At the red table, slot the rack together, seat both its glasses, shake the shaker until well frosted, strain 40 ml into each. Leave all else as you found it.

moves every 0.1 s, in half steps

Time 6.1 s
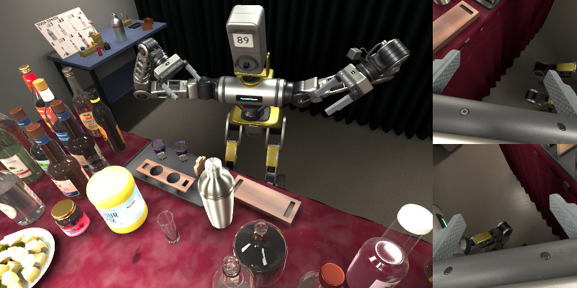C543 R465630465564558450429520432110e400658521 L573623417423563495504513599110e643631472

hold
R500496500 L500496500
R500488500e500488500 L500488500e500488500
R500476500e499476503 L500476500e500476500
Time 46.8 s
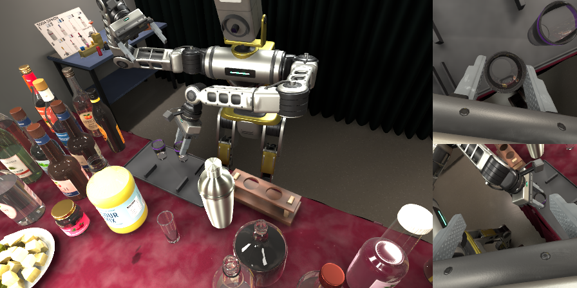C543 R443585452559558444423520440110e394615518 L456660415460590482459500591048e545605399

L500484500
L500464500
L502440499
L506422495500498500500
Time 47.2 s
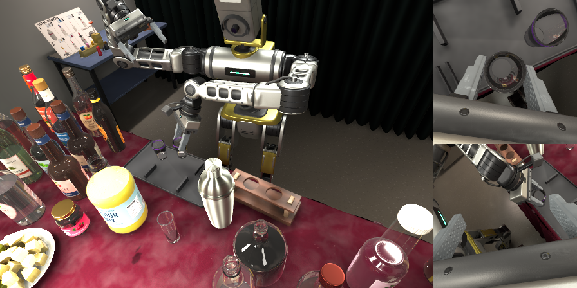C543 R443585452559558444423520440110e394615518 L456653415460590482459500591048e546602400

L524422481500492500500
L545436465500486500500
L571462445500480500500
L589484432500474500500e586488485
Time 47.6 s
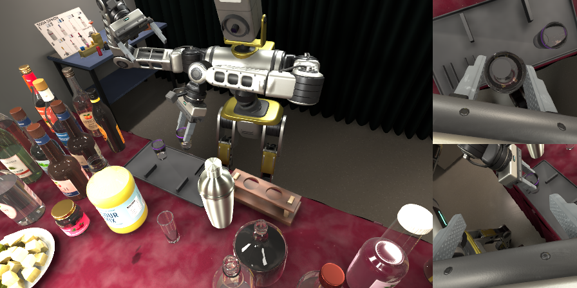C543 R442585452559558444423520440110e394615518 L465639408462590478451500587048e555596399

L597496426500470500500e594494487
L600498427500470500500
L600498427501470497500
L600498427501470497500
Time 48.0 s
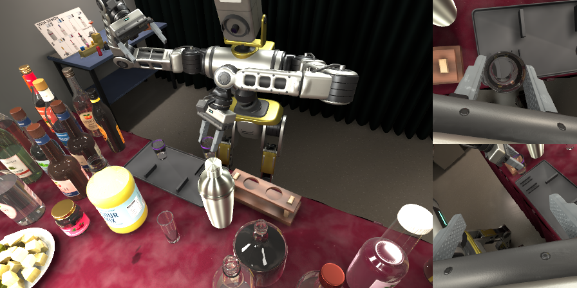C543 R443585452559558444423520440110e394615518 L486639392467590471433500574048e575596397

L600498427499470498500
L599496425500470500500
L600496427500470500500
L598498428500468500500e570508519
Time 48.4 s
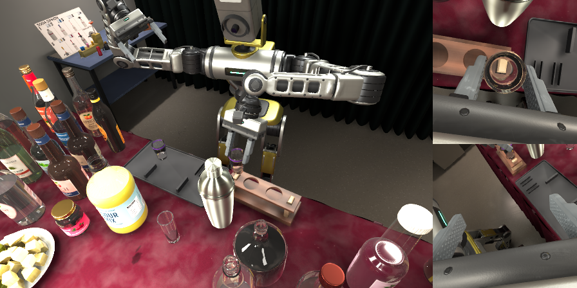C543 R443585452559558444423520440110e394615518 L508638376475590465418499557048e593599399

L596498428499470498500e564506522
L592498433499472498500
L574510446500478500500
L550522462500484500500
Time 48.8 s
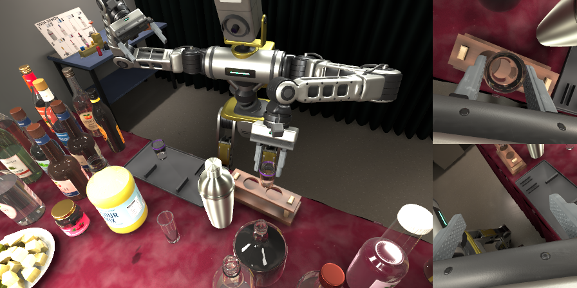C543 R443585452559558444423520440110e394615518 L527639362482590460408500540048e605602403

L524532481
L508530494
L500520500
hold
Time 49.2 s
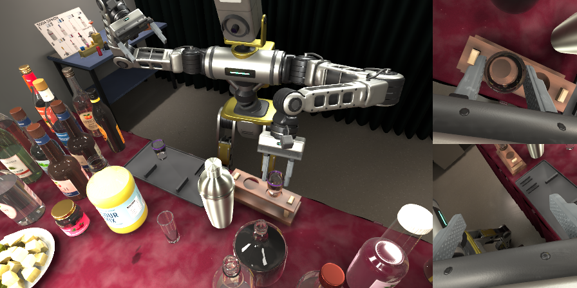C543 R443585452559558444423520440110e394615518 L530644360484590460407500537048e607605403

hold
hold
hold
L501510502
L502524504
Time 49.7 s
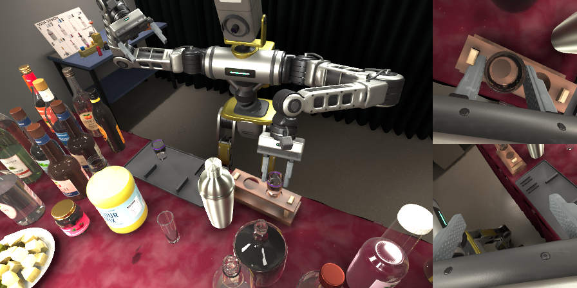C543 R443585452559558444423520440110e394615518 L530646360484590460407500537048e607605403

L501534502
L501538502
L501534502
L501530502
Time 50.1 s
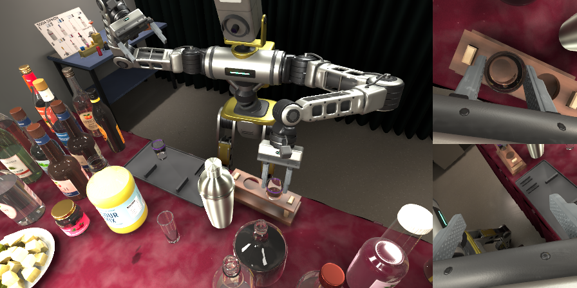C543 R443585452559558444423520440110e394615518 L530653360484590460407500537048e608608403

L500522500
L498516501
hold
L500502500
hold
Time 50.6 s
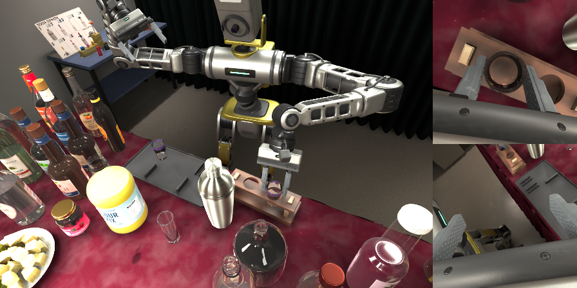C543 R443585452559558444423520440110e394615518 L530656360484590459407500537048e608609403

hold
L500502500500500500513
hold
hold
hold
